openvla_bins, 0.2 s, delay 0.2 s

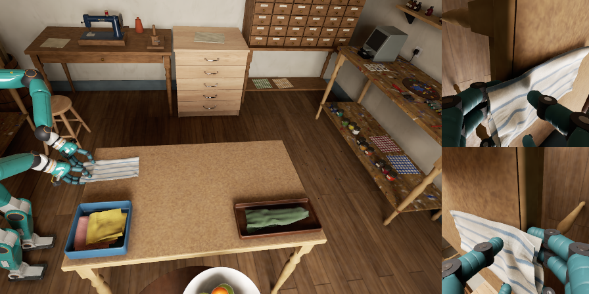R -633 145 1213, 57 40 71, -79 50 35, 28, tips 0 -23 146, 12 22 147, -12 23 147. L -647 83 1278, 61 62 49, 79 -52 -33, 28, tips 0 23 145, 12 -22 146, -12 -23 147. Base. Camera 1000, 7 -72 -69

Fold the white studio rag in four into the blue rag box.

125 128 128 128 127 129 31 128 130 129 128 126 129 128 126 129 126 128 128 128 127 129 30 128 125 128 128 130 128 128 131 128 128 128 128
